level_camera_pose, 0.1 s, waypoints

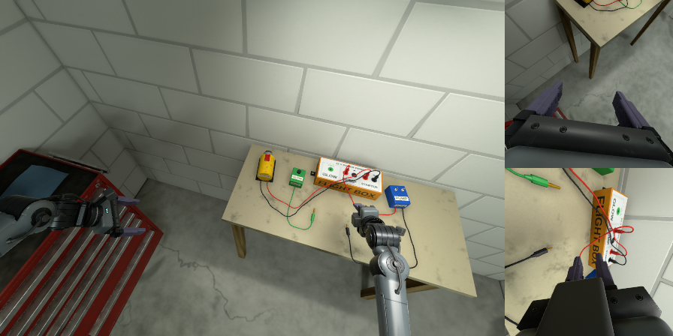R 394 783 335, 13 70 70, -4 -70 71, 26. L -375 690 274, 48 82 29, 40 9 -91, 94. Base. Camera 920, 0 83 56, 100 0 0
R598696334513570570496430571026 L406673319548582529540509409094 B500500500

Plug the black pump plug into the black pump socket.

R599697325512568572461436567026 L406672319548582529540509409094
